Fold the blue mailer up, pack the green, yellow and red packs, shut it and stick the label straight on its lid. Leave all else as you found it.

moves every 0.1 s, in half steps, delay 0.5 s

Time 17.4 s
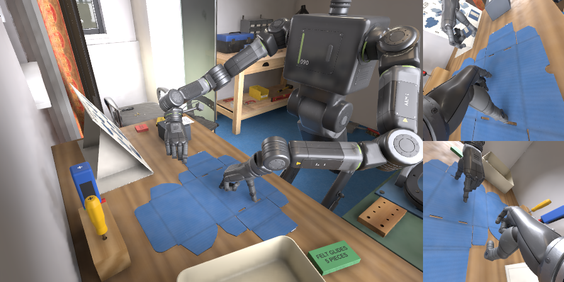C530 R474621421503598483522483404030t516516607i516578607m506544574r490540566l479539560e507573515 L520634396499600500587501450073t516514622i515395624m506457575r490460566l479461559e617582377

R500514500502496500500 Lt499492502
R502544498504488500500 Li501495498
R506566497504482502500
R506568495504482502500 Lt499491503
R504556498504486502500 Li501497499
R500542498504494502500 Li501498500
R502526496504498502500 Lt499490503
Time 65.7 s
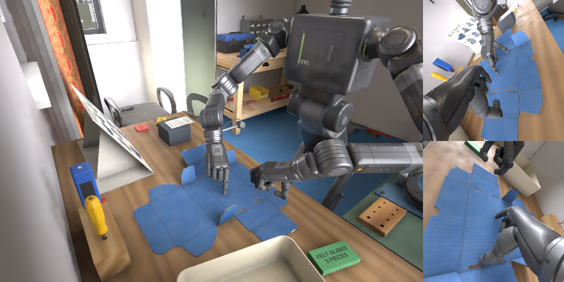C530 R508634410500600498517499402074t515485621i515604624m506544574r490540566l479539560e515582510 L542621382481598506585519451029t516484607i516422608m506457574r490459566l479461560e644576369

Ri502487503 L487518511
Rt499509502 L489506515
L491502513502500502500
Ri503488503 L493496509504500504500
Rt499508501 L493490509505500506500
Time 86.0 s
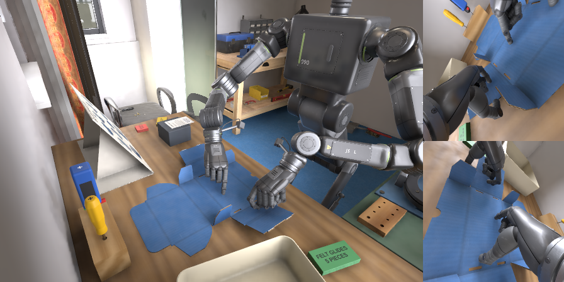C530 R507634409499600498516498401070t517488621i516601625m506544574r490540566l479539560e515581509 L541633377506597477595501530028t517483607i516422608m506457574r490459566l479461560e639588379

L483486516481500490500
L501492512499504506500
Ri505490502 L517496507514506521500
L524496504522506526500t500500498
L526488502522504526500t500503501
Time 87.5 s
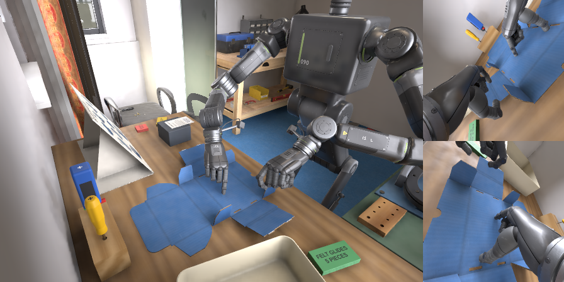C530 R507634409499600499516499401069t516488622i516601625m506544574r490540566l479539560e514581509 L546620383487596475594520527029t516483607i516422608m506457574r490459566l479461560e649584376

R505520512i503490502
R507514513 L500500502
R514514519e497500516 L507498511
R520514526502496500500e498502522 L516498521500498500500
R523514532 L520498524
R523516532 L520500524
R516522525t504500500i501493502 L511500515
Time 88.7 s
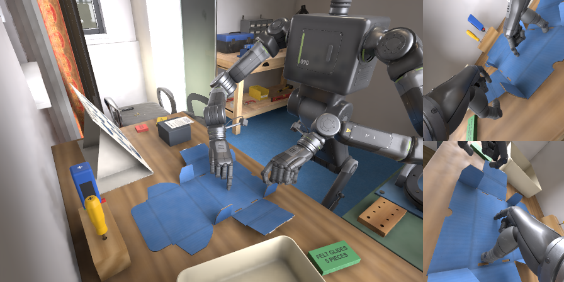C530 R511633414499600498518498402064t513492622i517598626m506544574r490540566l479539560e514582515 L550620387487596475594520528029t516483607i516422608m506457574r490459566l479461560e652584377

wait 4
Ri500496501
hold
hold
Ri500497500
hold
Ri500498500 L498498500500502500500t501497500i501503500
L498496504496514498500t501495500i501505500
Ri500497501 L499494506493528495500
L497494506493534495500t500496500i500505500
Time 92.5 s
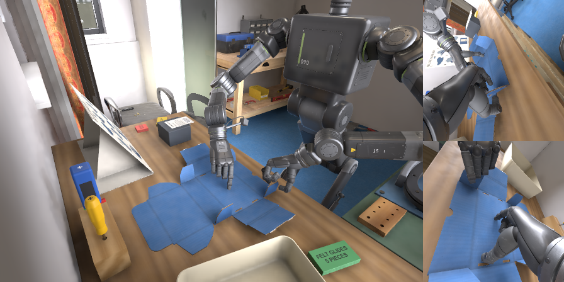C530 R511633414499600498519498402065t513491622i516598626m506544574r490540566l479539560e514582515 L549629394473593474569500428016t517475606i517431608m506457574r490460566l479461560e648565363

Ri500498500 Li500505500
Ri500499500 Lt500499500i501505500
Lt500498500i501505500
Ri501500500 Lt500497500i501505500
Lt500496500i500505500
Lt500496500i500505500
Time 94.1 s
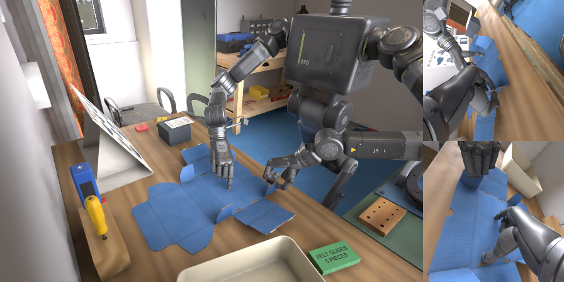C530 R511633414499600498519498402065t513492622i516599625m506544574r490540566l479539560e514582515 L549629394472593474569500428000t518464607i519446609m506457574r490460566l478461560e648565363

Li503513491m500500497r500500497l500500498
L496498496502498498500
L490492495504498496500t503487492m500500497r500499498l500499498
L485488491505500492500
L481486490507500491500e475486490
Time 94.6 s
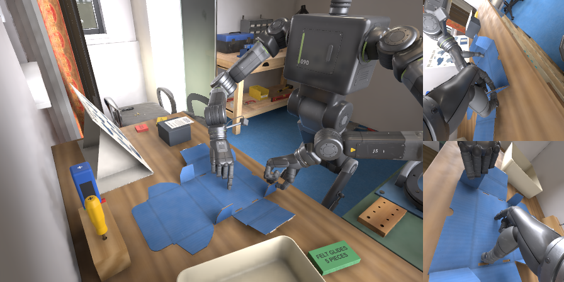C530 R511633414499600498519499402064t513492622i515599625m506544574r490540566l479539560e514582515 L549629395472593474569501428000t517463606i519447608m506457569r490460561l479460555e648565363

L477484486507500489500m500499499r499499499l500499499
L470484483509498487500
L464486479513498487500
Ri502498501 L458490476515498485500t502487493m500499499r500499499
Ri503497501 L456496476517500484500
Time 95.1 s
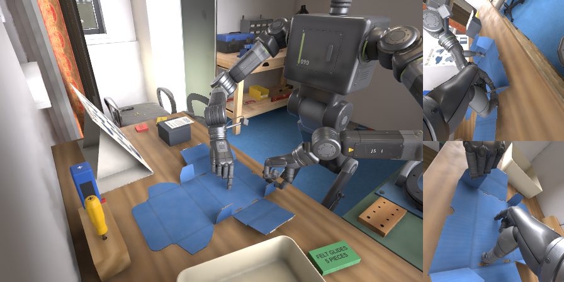C530 R511633414499600498519498402064t513492622i515598626m506544574r490540566l479539560e514582515 L547627394476594478569500428000t517463606i519448608m506457564r490459558l479459552e646565362

Ri504497501 L456506476517500482500
Ri505496501 L458516474515500483500
L460526477515498485500
Ri505495502 L464532479513498487500i502510494
L468536483511498487500
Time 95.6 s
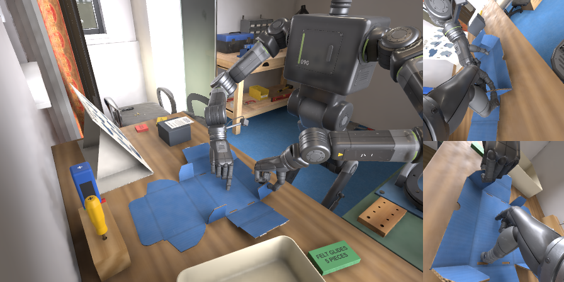C530 R511633414499600499518499402065t514492622i513600625m506544574r490540566l479539560e514582514 L540626390488599489569500428000t517464606i519448608m506455563r490458556l478458551e636563361

Ri505494502 L475534486509500489500
Ri504493502
Ri504493502
hold
Ri504493502
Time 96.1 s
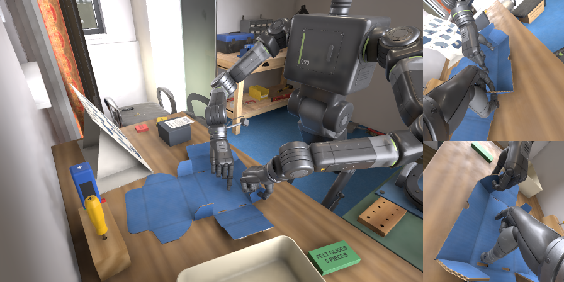C530 R511633414498600499518499402066t514491622i514601625m506544574r490540566l479539560e514582514 L533629385501600502569501428000t516466607i520451602m506455562r490457556l478458551e622566364

hold
Ri504492502
hold
hold
hold
hold
Ri504491502
Ri503491502
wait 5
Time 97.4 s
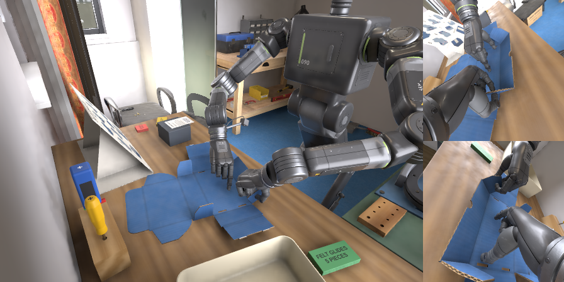C530 R511633414499600498518499402066t514491622i516600625m506544574r490540566l479539560e514582515 L531629384504600505569501428000t518466606i520451602m506454561r490457556l478458551e617566366

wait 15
Ri502491502
hold
hold
hold
hold
hold
L505520506
L515516509
L521514510
L523512512
R503524514500500498500 L524510516
R501518514494500497500 L526508520
R501512516490500497500 L528508524t504483490i502509496
R501508514490500497500 L529506528e526494494
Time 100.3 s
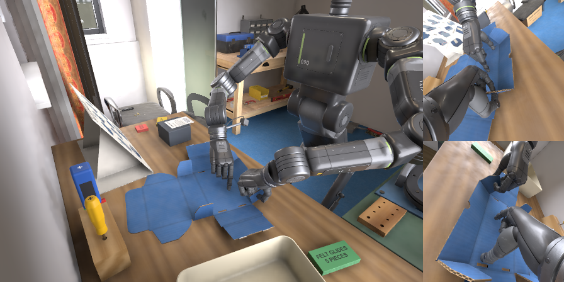C530 R511633414499600498519499402066t514491622i515600625m506544574r490540566l479539560e514582515 L533629385505600505569500428000t517466607i520451603m506455562r490457556l478458551e619566365

R503510512492500497500i499505499 L529506528
Ri498512497 L529506528
R503512508496502498500i498512497 L526506526
Ri499508498 L524506526
L518506519
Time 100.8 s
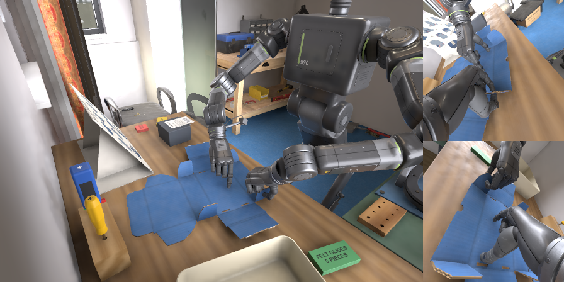C530 R511633415500600495519495402062t515491622i518592627m506544574r490540566l479539560e514583517 L538630388504600505569501428000t515466608i520451605m507454561r490457556l478458551e625567364

R501512506 Li502509494
hold
hold
hold
hold
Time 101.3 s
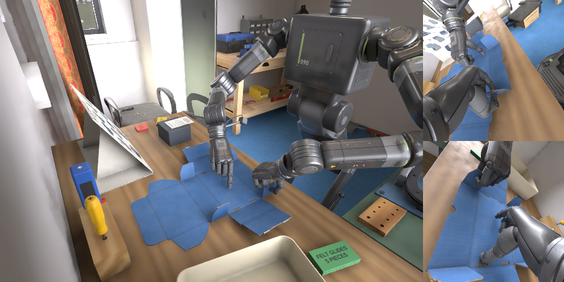C530 R511633415501600493519493402069t517490622i516605624m506544574r490540566l479539560e514583518 L544630394504600505569500428000t516466608i520451605m507454561r490457556l478458551e631565363

hold
L509506511
L514506517
L516506519
R503510506 L514506519
R502498502498496500500t501502501 L507502511
R504486496502490500500t500502501 L498498502t504484491i502510494
R502484482508482501500 L496496500
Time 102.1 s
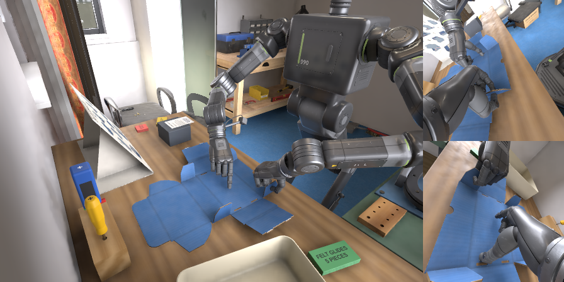C530 R511633415501600493519493402070t517490622i516606624m506544574r490540566l479539560e514583518 L545630394504600505569500428000t516466608i520451605m507454561r490457556l478458551e632565363

R504494476514476505500t498497501
R504510478514478505500t498497500
R503524488508486503500t498497500
R502530496504494502500
R502536504
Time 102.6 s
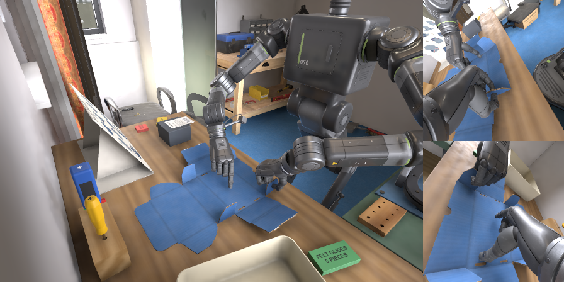C530 R512631414501600495524495403068t518492623i516606624m506543574r490540566l479539560e513582517 L546630397505600505569500428000t516466608i520452605m506454561r490457556l478458551e633565362

R501538506
Ri500502499
Lt505484491i502510492
hold
Ri500504499
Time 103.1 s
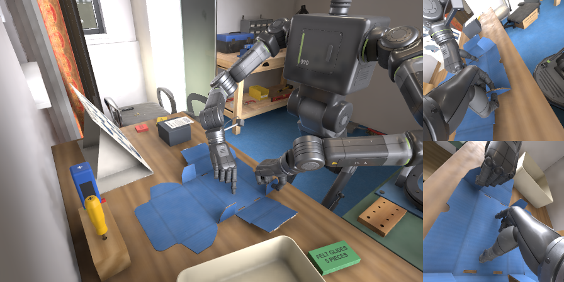C530 R512633410499600502537502407071t516488623i515604624m506544574r490540566l479539560e514579506 L546629397505600505569500428000t516466608i520452606m506454562r490457556l478458551e633565362

R501534508 Lt504487493i502508493
Rt499503501i499505498 Lt501495498i500503498
Lt500501500i500499500
Ri500504499 Lt500501500
Lt501502500i500498501
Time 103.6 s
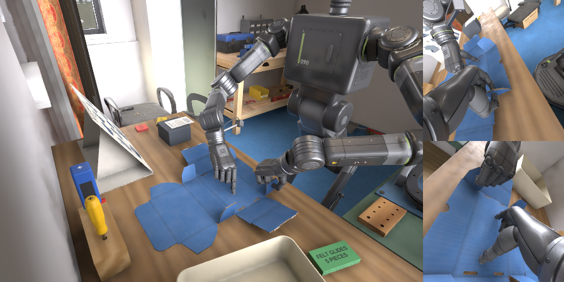C530 R512634409499600500537500407072t515486622i515603625m506544574r490540566l479539560e514580506 L547629397505600505569500428000t516466608i520452606m506454562r490457556l478458551e633565363

Lt501502499i500497501
Lt501505500i499493501m500500502r500501501l500501501
Lt500508500i498486501m500500503r500501504l500502504
Rt500503501 Lt500505498m500502508l500501503
Lt501501498m500502508r500501507l501502503
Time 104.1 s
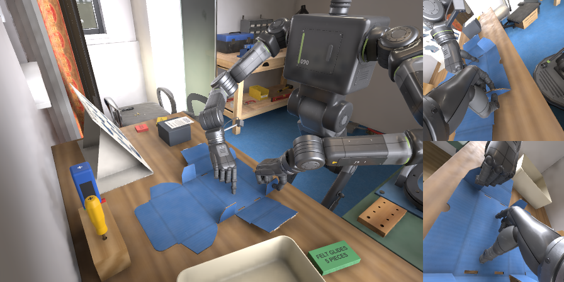C530 R512634410499600500537500407072t515487623i515605624m506544574r490540566l479539560e514580507 L547629397505600505569500428000t516468609i520451606m506455562r490457556l478458551e633565363

Ri501504499 Lt501497499m500501507r500501505l501501504
Lt501496499i500499500m500500504r500501504
L498500496498498502500t500497500r500500502l500499503
L502500496491498509500l500500502
Rt500503501 L508498497481498518500r500500501
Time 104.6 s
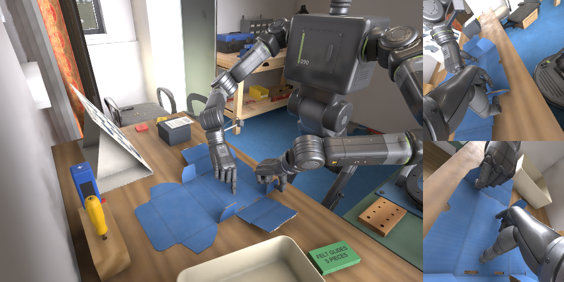C530 R512634410499600500537500407072t515487623i515605624m506544574r490540566l479539560e514580506 L547629397505600505569500428014t517476607i518437607m506456568r490459560l478460554e633565363

Ri501503499 L510494497476498524500
L510492497474498526500
L508494497474498526500
L508494499476498526500
L504496498483498518500
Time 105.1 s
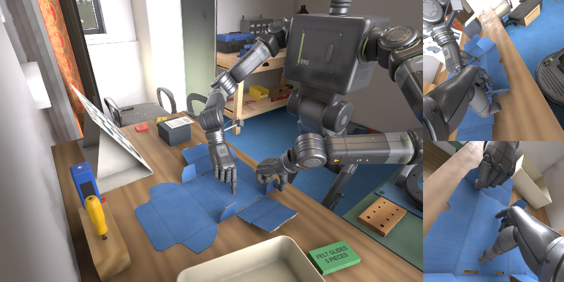C530 R512634410499600500537500407072t515488623i515606623m506544574r490540566l479539560e514580506 L547629397501600500570500428011t518472607i518435607m506457574r490460566l478461559e634565362

hold
hold
hold
L498500498
Ri501502499
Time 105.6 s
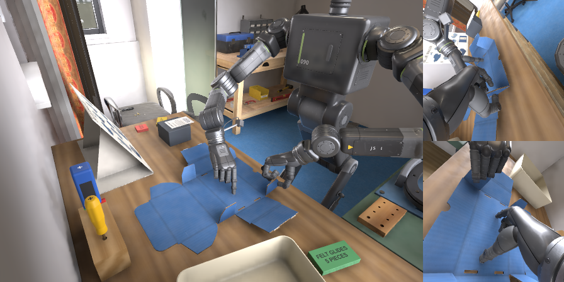C530 R512634410499600500537500407072t515488623i515606623m506544574r490540566l479539560e514580506 L549627396478595478571500430010t517471607i518435607m506457574r490460566l478461560e645564362

Lt500498500i500502501
Lt500495500i500505501
Rt500503501 Li500505500
Ri501501500 Li500506500
Ri501499500 Lt500498500i501506500
Ri501497501 Li501506500
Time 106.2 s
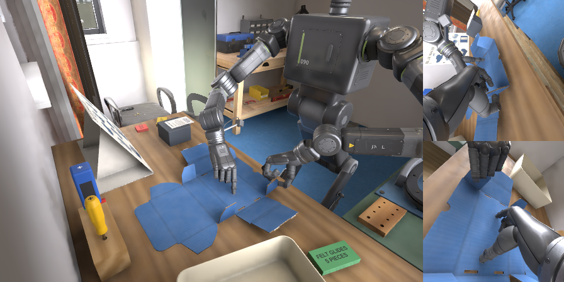C530 R512634410499600500537500407072t515488623i515606623m506544574r490540566l479539560e514580506 L549627396477594476572500430010t517471607i518435607m506457574r490460566l478461560e646564362

Ri501496501 Lt500498499i501506499
Ri501494502 Lt500497499
Ri501493502 Lt500496500
Ri501491503 Lt501496498i501505497r500500499l501500499
Ri501489503 Lt501490494i502511493m500500497r500500497l501500498
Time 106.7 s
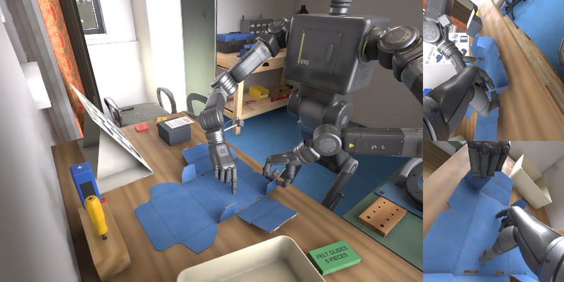C530 R512634410499600500537500407072t515488623i515606623m506544574r490540566l479539560e514580506 L549627396477594476572500430001t517466607i518443609m506457574r490460566l478461560e646564362

Ri501488504 Lt502485489i503516488l501500497
Rt500505502i501487504 Lt502485490m500500497r500500497
Lt502484490i503517488m500500497r500500497l501500497
Rt500506502 Lm500500497r500500497
L500502496m500500497r500500497l500500498
Rt501507502 Lm500500497r500500497l500500498
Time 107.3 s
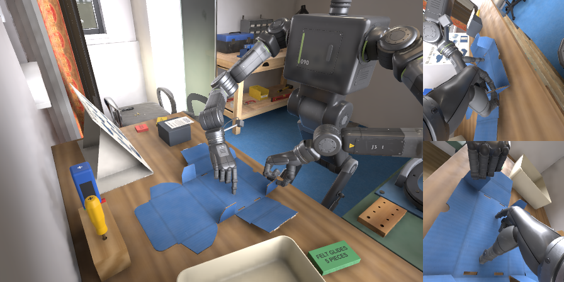C530 R512634409499600499537500407073t515486623i515604624m506544574r490540566l479539560e514580506 L549627396477594476572500430000t518463606i519448608m506457573r490460565l479461559e646564362

Ri502489502 L493500493504500496500
Rt500507502 L485498487507500491500m500500497r500499498l500499498
Rt500508502 L478498484507500489500
Ri502488503 L474500482507500489500e469492495
Ri502487503 L472504478509498489500i503516489m500499499r499499499l500499499e465492495
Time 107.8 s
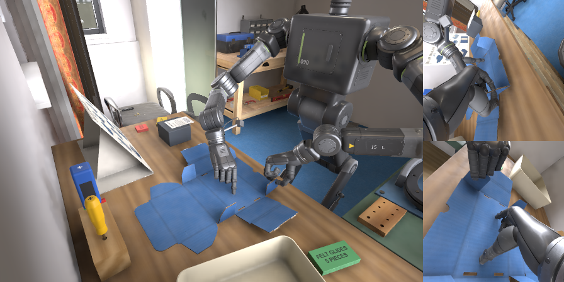C530 R512634409499600499537499407072t515486622i515603625m506544574r490540566l479539560e514580506 L549627396476594477571501430000t518463606i519448608m507457567r490460560l479461554e646564362

L470506475511498489500
Rt501508503 L467510473511498487500
L465512471511500485500t503484492m500499499r500499499l500499499
L474512478507500489500
Rt501509503
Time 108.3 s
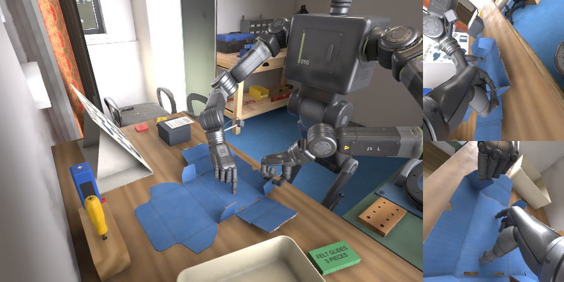C530 R512634409499600499537499407072t515487622i515604624m506544574r490540566l479539560e514580506 L546625395483597483571501429000t517463605i520449607m507456564r490459557l479460552e642563361

hold
hold
hold
L497510494
hold
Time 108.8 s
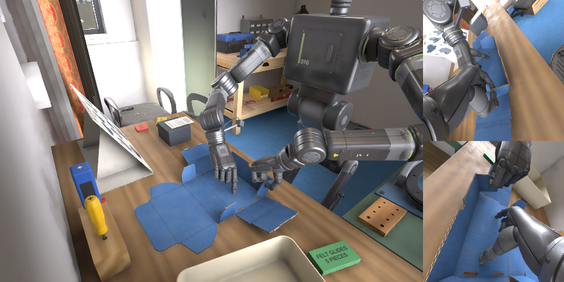C530 R512634409499600499537499407072t515487623i516604624m506544574r490540566l479539560e514580506 L539625391492599492571500430000t516463605i520449607m507455562r490458556l478458551e632562361

L489514489504500496500
Rt500509503 L476518480509500489500
L472524476513500487500
L472528478511500487500
L476530480509500489500
L478530482509500489500
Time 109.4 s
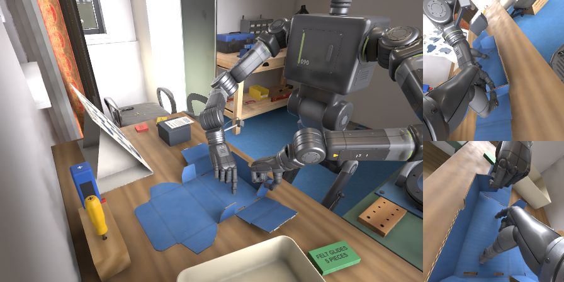C530 R512634409499600499537499407071t515487623i515604624m506544574r490540566l479539560e514580506 L539625391492599492571500430000t516463605i520449607m507455562r490458556l478458550e632562361

L485522487507500493500
L489518489
hold
hold
hold
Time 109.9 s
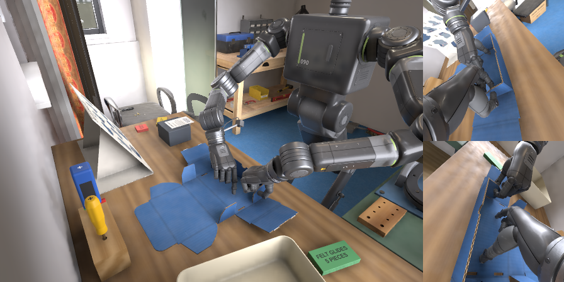C530 R512634409499600499537500407072t515487623i516604624m506544574r490540566l479539560e514580506 L534630387501600502571500430000t516463606i520449607m507455562r490458556l478458550e623565364

hold
Lt501486493i502513492r500499500
Rt502509502 Lt501494498i501506497
Ri503487504 Lt500501500i500499500r500501500
Lr500501500
Lt499502500i499498500
Lt499503500i499497500
Lt500505501i500495500m500500501l500500501
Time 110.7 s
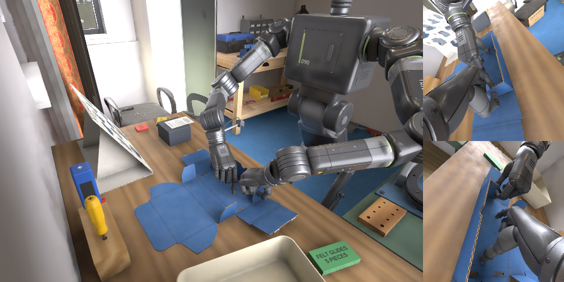C530 R512634409499600499536500407071t514488623i515604624m506544574r490540566l479539560e514580506 L533630387504600506571501429000t518464605i520450607m507455562r490458556l478458550e620566365

Rt499509503 Lt499510501i498486501m500501505r500502503l500501503
Ri501487503 Lt499510502i498486501m500501506r500501506l501503504
Ri501487503 Lt499505501m500500506r500501505l500501504
Lt499500500i499496500m500500506l500500502
Ri501488503 Lt500498500m500501505r500500502l500500502
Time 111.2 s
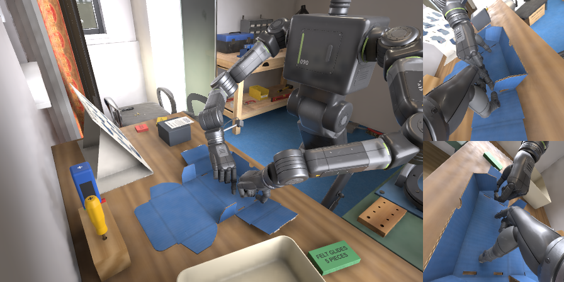C530 R512634409499600499537500407071t516488623i516604624m506544574r490540566l479539560e514580506 L532632386504600505571501430000t518466605i519447607m507455562r490458556l478458550e619567365

Lt500499500i500499500r500500502
Rt499509503 L500478500m500500502r500500502l501500502
Ri501488503 L500450502r500500502
L502434504r500500502l500500502
L500432504r500500502
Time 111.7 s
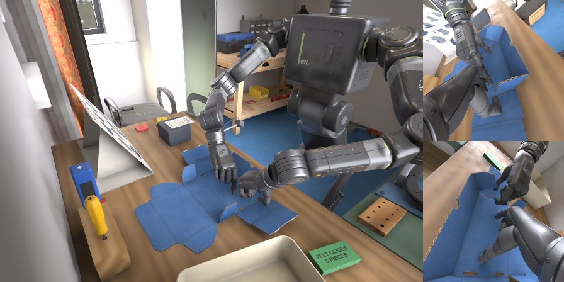C530 R512634409499600499537500407071t516488623i516603624m506544574r490540566l479539560e514580506 L532632386504600505571500430017t517476607i517432608m507456570r490460562l478460555e619567365

L474450482498500500500e479474494
L442476453498500502500l501500501e446482507
Rt499508502 L420490437496500502500
L418494435496498504500
Ri501488503 L422500439494498505500
